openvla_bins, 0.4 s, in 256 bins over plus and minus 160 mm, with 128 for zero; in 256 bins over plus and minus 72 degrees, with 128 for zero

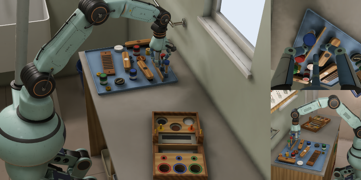R 114 -137 1985, 0 79 61, -97 16 -20, 28, tips 0 -22 146, 19 11 146, -19 11 146. Base. Camera 1189, 0 -79 -61

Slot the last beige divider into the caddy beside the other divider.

128 150 145 128 128 128 50 128 128 128 128 128 128 128 128 128 128 128 128
